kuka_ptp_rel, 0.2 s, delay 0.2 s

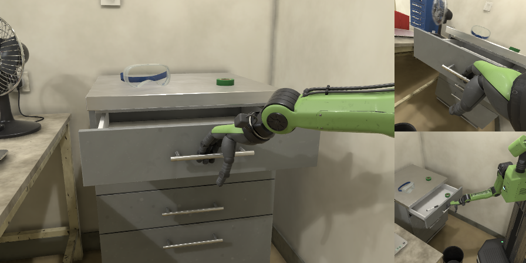R joints -6 21 91 -34 48, 504 -316 742, 34 13 -93, 83 -51 23, 74, tips 15 3 125, 21 93 125, 4 91 125, -12 91 122. Torso joints 727. Camera 152 289 1022, 52 -81 -27, -84 -54 0

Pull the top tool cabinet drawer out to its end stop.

PTP_REL {A1 -5.32, A2 -2.40, A3 5.74, A4 -0.52, A5 -0.82}
GRIP(69.6)
SET_index({index_x 0.0, index_y -1.0, index_z 0.2})
